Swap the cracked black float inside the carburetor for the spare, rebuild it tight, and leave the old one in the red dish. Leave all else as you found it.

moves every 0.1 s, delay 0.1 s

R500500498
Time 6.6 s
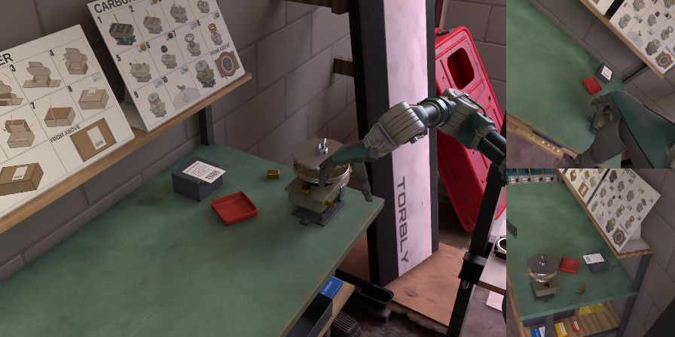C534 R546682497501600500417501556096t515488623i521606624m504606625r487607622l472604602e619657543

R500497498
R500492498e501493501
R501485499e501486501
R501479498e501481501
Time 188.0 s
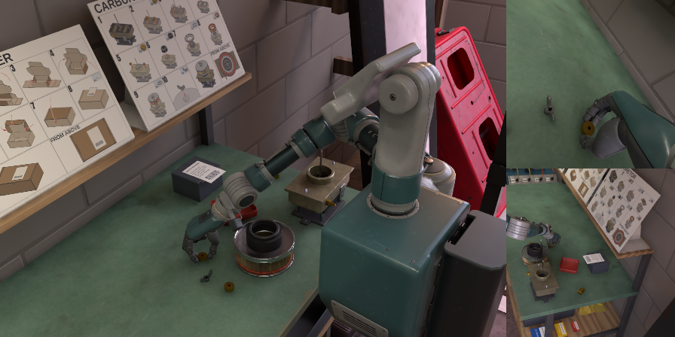C534 R458742508499600500401499489022t515528625i525565626m506564625r490543556l478542551e550651530

Rt500487500i499512500m500513500r500499503l500499503
Rt500484500i499515499m500516500r500498507l501497504
Rt500483500i500516499m500517500l501498505
Rt500483500i500517500m500517500r500500504l500500503
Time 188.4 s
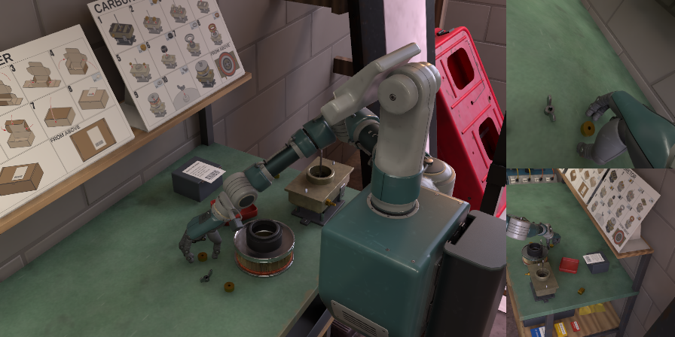C534 R458742508499600500401499489052t515513625i523580626m506580625r490541561l479539555e550651530

Rt500483500i500517500m501518500r500500502l500500503
Rt501485499i500512500m501515500r500500502
Ri500509499m500509500
Rl500500501
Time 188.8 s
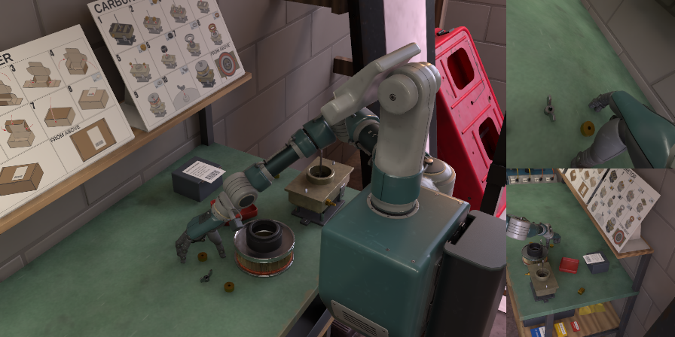C534 R458742508499600500401499489093t515492624i524600625m507601626r490541565l479539559e550651530

Rt500499500i500502500
hold
Rr500499501
R501499498
R501498498
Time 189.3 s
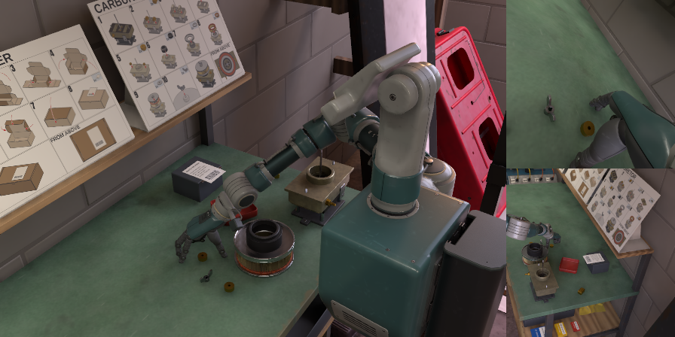C534 R458742508499600500401499489096t515491624i524603625m506603626r490540566l478539559e550651530

R500493498
R500484498
R500472498
R501462498e505476501
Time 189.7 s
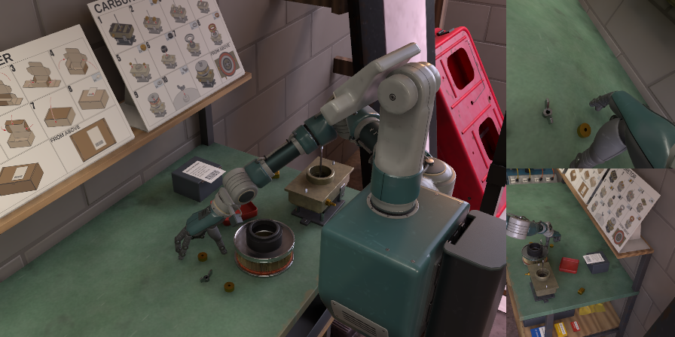C534 R458737508499600500401499489096t515490624i524603625m506603626r490540566l478539559e551649530

R505455500499501500500e513472502
R511454505499502500500e523473503
R521461512497505500500e533481504
R533472520496508501500e543490504
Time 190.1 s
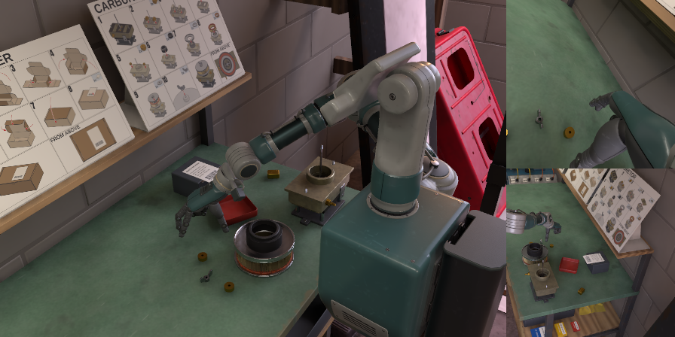C534 R461719510498600499400498492096t515490624i524603625m506603626r490540566l478539559e557638531

R540481525495509501500
R542485526494510501500
R542487526494510501500
R543487526495510501500
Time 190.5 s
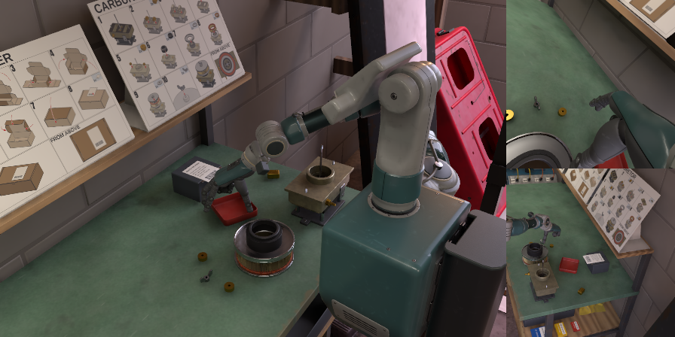C534 R478711521495599491400496507096t515490624i524603625m506603626r490540566l478539559e579636532

R543487526495510501500e548507490
R543487526494510500500e547506487
R542487526494510500500
R542487527495510501500
